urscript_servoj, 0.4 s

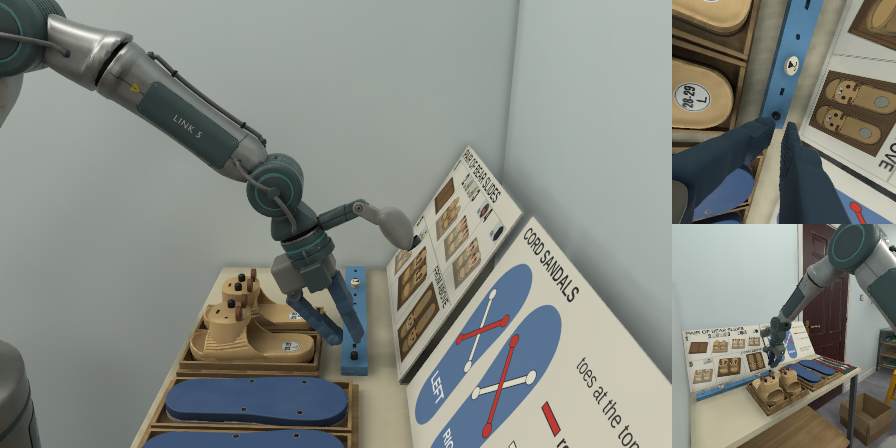R joints 33 28 100 -1 27 94, 574 -361 61, 34 -24 -91, 74 -53 42, 13. Torso joints 44. Base. Camera 111 -1013 517, 52 78 -34, 83 -56 0
servoj([0.5820, 0.4882, 1.7411, -0.0252, 0.4761, 1.6330])
rq_move(219)
set_torso([0.044])
set_base([0.000, 0.000, 0.0000])

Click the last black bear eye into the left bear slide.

servoj([0.5762, 0.4936, 1.7450, -0.0421, 0.4596, 1.6518])
rq_move(217)
set_base([0.000, 0.000, -0.0001])
